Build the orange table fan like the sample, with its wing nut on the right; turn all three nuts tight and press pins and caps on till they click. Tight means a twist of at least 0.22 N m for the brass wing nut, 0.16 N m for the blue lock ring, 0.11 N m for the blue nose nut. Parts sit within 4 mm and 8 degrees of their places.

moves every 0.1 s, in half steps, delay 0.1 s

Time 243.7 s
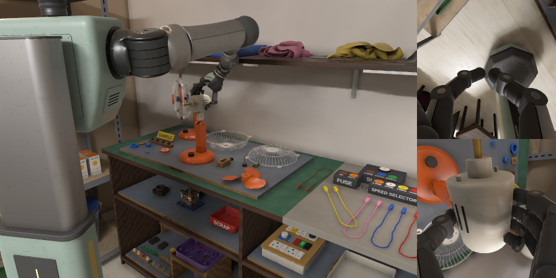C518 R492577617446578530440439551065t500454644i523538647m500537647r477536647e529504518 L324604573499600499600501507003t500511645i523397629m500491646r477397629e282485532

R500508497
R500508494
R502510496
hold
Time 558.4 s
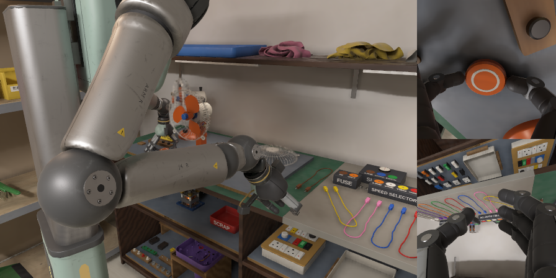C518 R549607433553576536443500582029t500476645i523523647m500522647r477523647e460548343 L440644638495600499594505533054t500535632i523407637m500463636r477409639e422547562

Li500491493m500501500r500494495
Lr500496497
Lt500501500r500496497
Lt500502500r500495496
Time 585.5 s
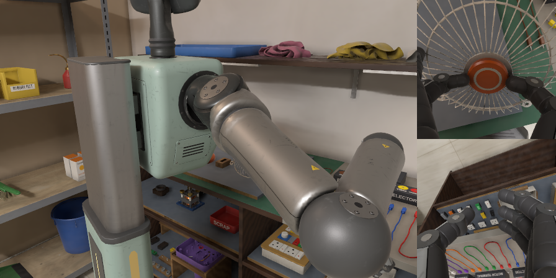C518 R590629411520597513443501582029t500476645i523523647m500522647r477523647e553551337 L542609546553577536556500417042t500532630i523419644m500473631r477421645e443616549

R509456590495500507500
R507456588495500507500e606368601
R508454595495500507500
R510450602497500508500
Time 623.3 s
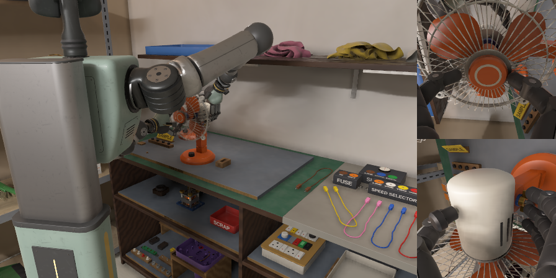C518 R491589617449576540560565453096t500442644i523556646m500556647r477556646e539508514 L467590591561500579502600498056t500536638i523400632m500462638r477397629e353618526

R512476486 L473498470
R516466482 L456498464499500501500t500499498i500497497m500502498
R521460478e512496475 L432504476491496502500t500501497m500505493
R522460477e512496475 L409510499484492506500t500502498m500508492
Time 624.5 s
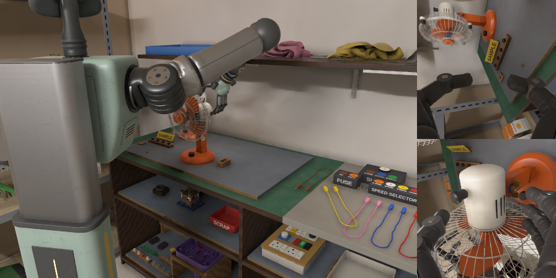C518 R499578611449576540560565453096t500442644i523556646m500556647r477556646e543505505 L413598596545537581489592463037t500532629i523398629m500477631r477397628e307604525

L444506510488494505500t500494498i500502502m500510496r500503503e427432512
L447506510488494505500t500499500i500500499m500501500r500501501e430420521
L446510509488494505500t500498500e441414530
L446512509488494505500t500497499i500501500m500502499r500501501e453416535
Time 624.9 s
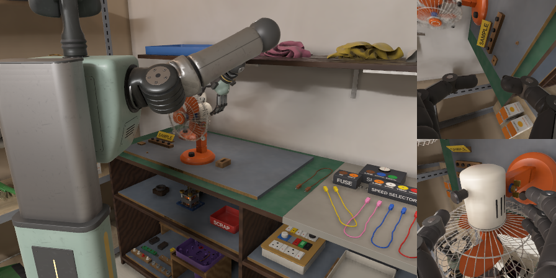C518 R499578611449576540561565453096t500442644i523556646m500556647r477556646e543505505 L402599598540544580488589457027t500526629i523399630m500482629r477398630e295592527

L444512510487494506500t500492497i500502501m500512495r500505504e466422537
L439512513486494505500t500498500i500496496m500498501r500499499e475432526
L420518516483490508500i500493494e474438513
L400522521477488510500r500497497
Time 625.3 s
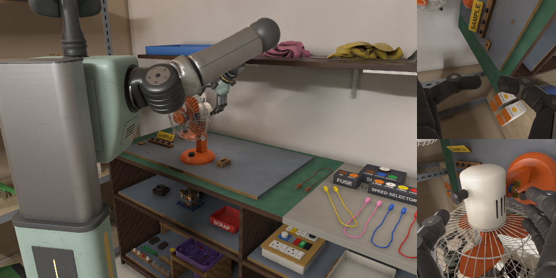C518 R499578611449576540561564453096t500442644i523556646m500556647r477556646e543505505 L389602601534553578486584448020t500522628i523403634m500485628r477400631e287575533

L388518526475486512500
L386520526475486512500i500498498
L388518526478486512500
L393518525478486512500
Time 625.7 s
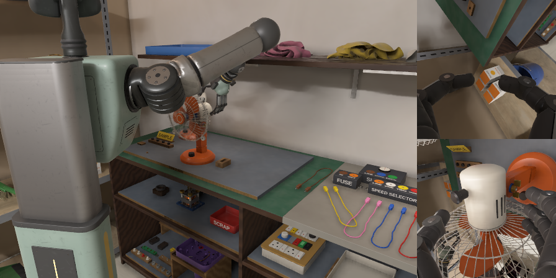C518 R498578611449576540561564453096t500442644i523556646m500556647r477556646e543505505 L365606607521568570486573433028t500523629i523397629m500478631r477398629e280562531

L413512520483488511500
L440510514488492508500
L470506506
L490500501499498501500
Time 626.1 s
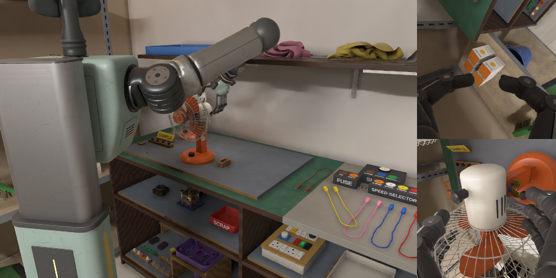C518 R498578611449576540561564453096t500442644i523556646m500556647r477556646e543505505 L348609612512576563486564425028t500524629i523397629m500478631r477398629e276556527

hold
L500498497500500500500
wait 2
L501498499
hold
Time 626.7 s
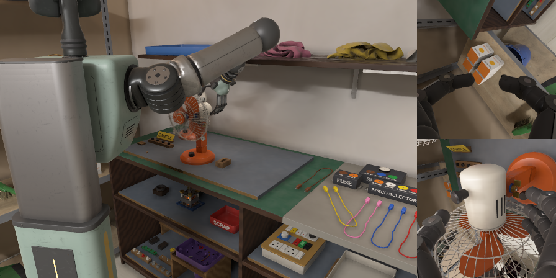C518 R498578611449576540561564453096t500442644i523556646m500556647r477556646e543505505 L348609612511577563487564424028t500524629i523397629m500478631r477398629e277556528

B501501497
B503502487
B506503472
B509505458
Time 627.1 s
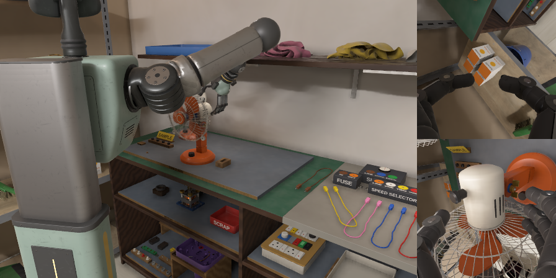C518 R500578610450576541560564452096t500442644i523556646m500556647r477556646e543505504 L350609613512577563486564425028t500524629i523397629m500478631r477398629e277556530

B512506447
B515507437
B516508431
L500498497 B517508428
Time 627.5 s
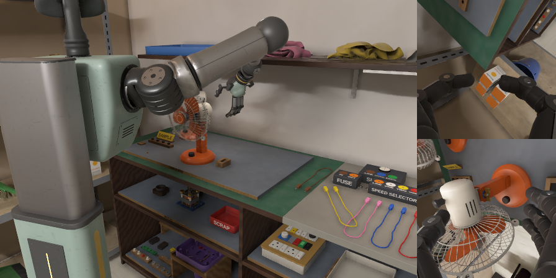C518 R524578598458577549550564442096t500442644i523556646m500556647r477556646e546505482 L376609628523577560472564429028t500524629i523397629m500478631r477398629e292556563

R499498496 B517508427
B516508430
B514507435
B512506444
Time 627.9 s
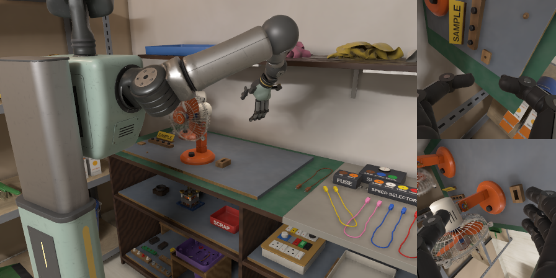C518 R545578581468576556539564434096t500442644i523556646m500556647r477556646e546505465 L406609637534577554459564435028t500524629i523397629m500478631r477398629e308556586

B510505456
B507504469
B504502483
hold
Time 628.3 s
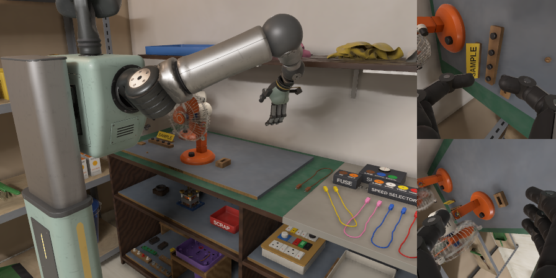C518 R560578565476576560529565429096t500442644i523556646m500556647r477556646e544505450 L430609641541577549450564442028t500524629i523397629m500478631r477398629e326556605

hold
hold
hold
hold
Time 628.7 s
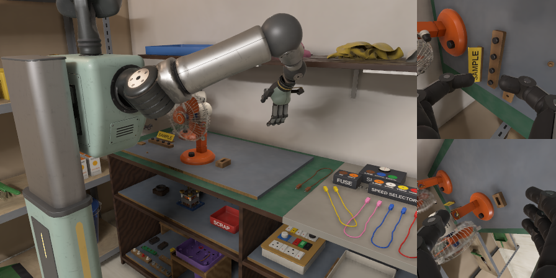C518 R559578564477576560528565429096t500442644i523556646m500556647r477556646e544505450 L430609641542577549450564442028t500524629i523397629m500478631r477398629e326556605

L494514517493500507500
L487530536485500513500
L480548559475500520500
L474562572469500526500e564516531
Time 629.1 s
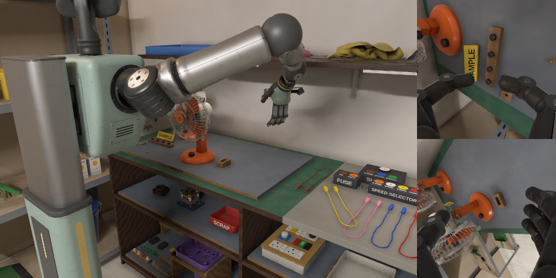C518 R560578564477576560528564429096t500442644i523556646m500556647r477556646e544505450 L429612645538581545447559439028t500524629i523397629m500478631r477398629e328557606

L475562577465500530500e582498542
L477552575468500530500e596486545
L482534563470500527500e599474543
L485518552473500524500e602454540
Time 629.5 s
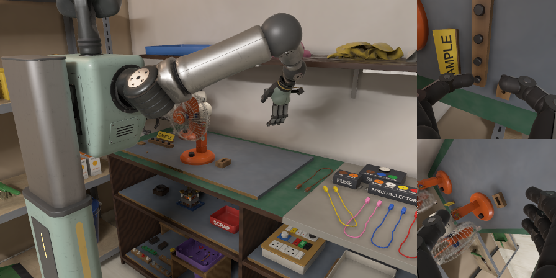C518 R560578565477577560528564429096t500442644i523556646m500556647r477556646e544505450 L423627662518596520437526427028t500524629i523397629m500478631r477398629e349556616

L485504549476498522500e605442534
L486502553481498518500e606444525
L489504553484498515500e618458514
L491500541491498511500e599472507
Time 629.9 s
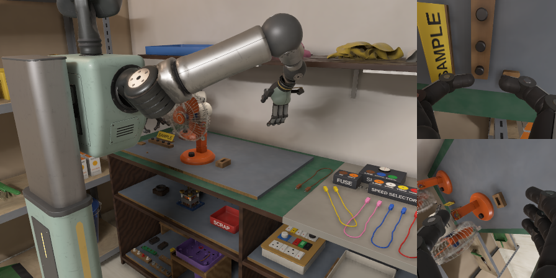C518 R560578564477576560528564429096t500442644i523556646m500556647r477556646e544505450 L420629673503600502435504424028t500524629i523397629m500478631r477398629e371545621

hold
L494498503
hold
hold
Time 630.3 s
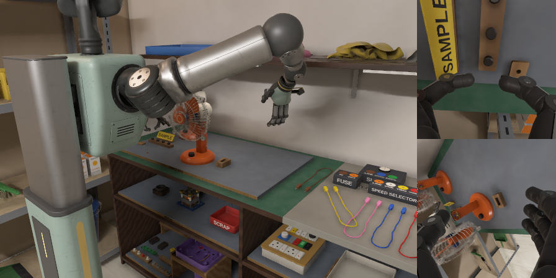C518 R560578564477576560528564429096t500442644i523556646m500556647r477556646e544505450 L420629677500600500435500424028t500524629i523397629m500478631r477398629e376543621

L499508496
L499518496
L497532497e514510501
L494544497e513510499
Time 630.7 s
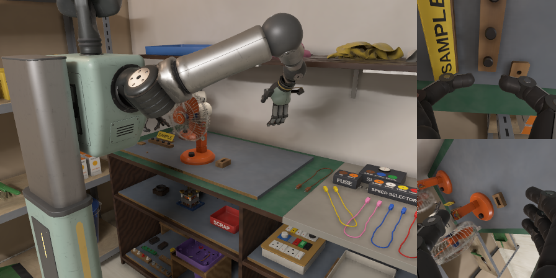C518 R560578564477576560528564429096t500442644i523556646m500556647r477556646e544505450 L420632677500600500436500424028t500524629i523397629m500478631r477398629e377545621

L497544497e514510498
L497534497e516510499
L499522496e513506499
L497512497
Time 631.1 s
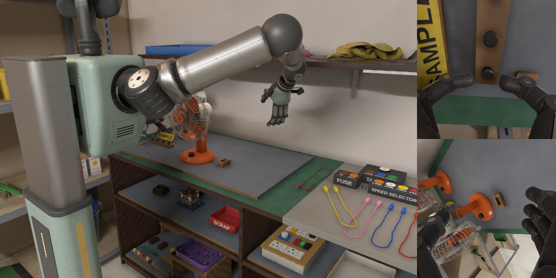C518 R560578564477576560528564429096t500442644i523556646m500556647r477556646e543505450 L419640677500600500435500424028t500524629i523397629m500478631r477398629e378546621

L499504499
hold
hold
Lt500497500m500502500
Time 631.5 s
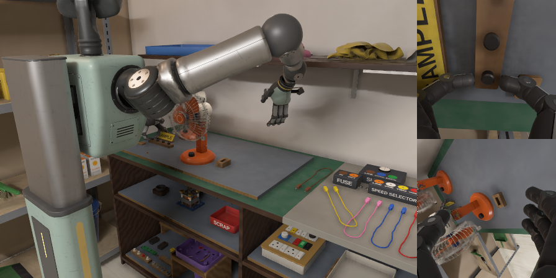C518 R560578564477576560528564429096t500442644i523556646m500556647r477556646e543505450 L419642677500600500436500424028t500524629i523397629m500478631r477398629e378546621

Lt500494500m500505500
hold
Lm500505500
Lt500497500m500505500
Lm500505500
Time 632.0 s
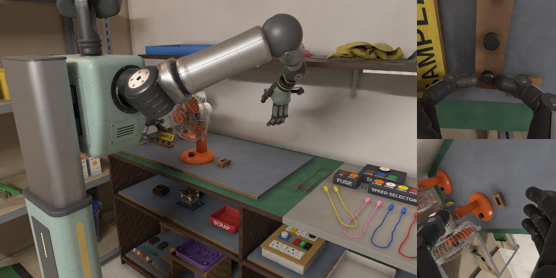C518 R560578564477576560528564429096t500442644i523556646m500556647r477556646e543505450 L419642677500600500436500424018t500519629i523397629m500483631r477398629e378546621

Lt500497500m500505500
Lt500497500m500505500
Lt500500499m500501499
Lt500495496i500504503m500510493r500502502
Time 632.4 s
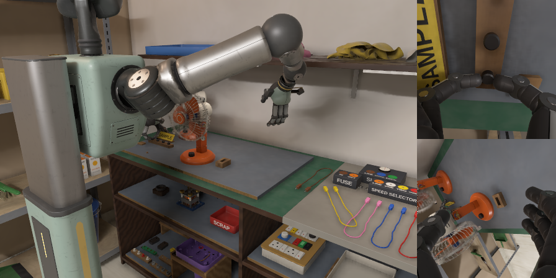C518 R560578564477576560528564429096t500442644i523556646m500556647r477556646e543505450 L419642677500600500436500424012t500517630i523397629m500487631r477398629e378546621

Lt500489492i500506505m500518487r500504504
Lt500486491i500506505m500522484r500506505
L499500496i500506505m500521486r500506505
Lt500486492i500506505m500523485r500506505
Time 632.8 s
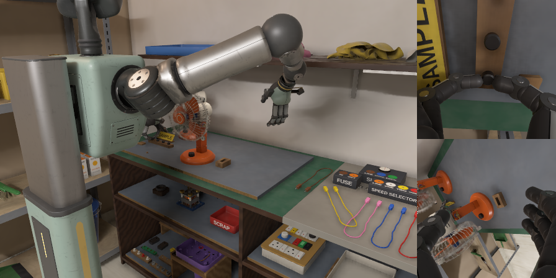C518 R560578564477576560528564429096t500442644i523556646m500556647r477556646e543505450 L419642677500600500436500423010t500516628i523401632m500488630r477401632e378546621

Lt500487493i500506505m500521487r500506505
Lt500486491i500506505m500523484r500506505
hold
Lt500489494i500504503m500517489r500504503
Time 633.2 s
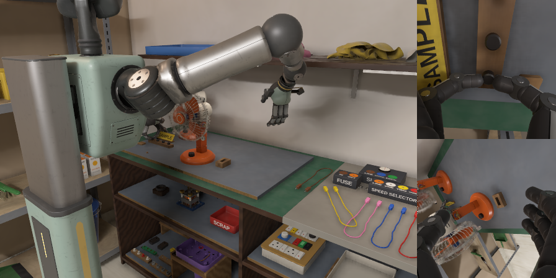C518 R560578564477576560528564429096t500442644i523556646m500556647r477556646e543505450 L419642677500600500436500423010t500516628i523401633m500489631r477402633e378546621

L496502496t500497498i500501500m500505497r500501501
Lt500501500i500500499m500499500r500501500
Li500499500
Lt500501500m500499500r500502502
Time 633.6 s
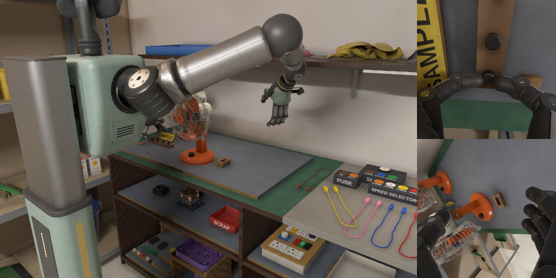C518 R560578564477576560528564429096t500442644i523556646m500556647r477556646e543505450 L419642677500600500436501424012t500517629i523402632m500488631r477399631e378546621

Lt500501500i500500501m500499500
Lt500504500m500496500r500503502
Lt500505500m500495500r500502502
Lm500496500
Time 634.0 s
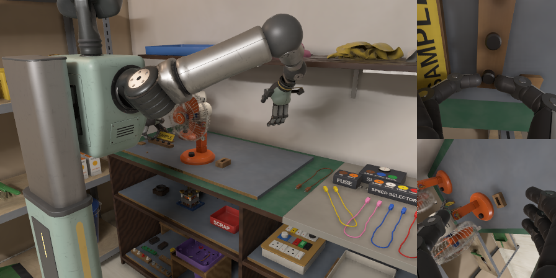C518 R560578564477576560528564429096t500442644i523556646m500556647r477556646e543505450 L419642677500600501435501424018t500520628i523400632m500485631r477400631e378546621

Lt500502500i500501500m500499500r500503502
Lt500499500i500502501
hold
Lr500504503
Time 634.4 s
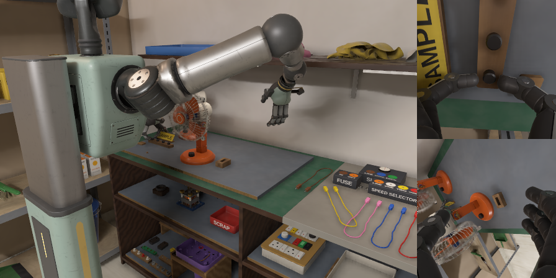C518 R560578564477576560528564429096t500442644i523556646m500556647r477556646e543505450 L420642678500600501435501424020t500521628i523402633m500484631r477400632e378546621

Lr500505503
Li500499500r500505503
Lr500505503
L495504491500500500500r500505503
L495504491501500499500r500506503
L495506491501500499500r500506503
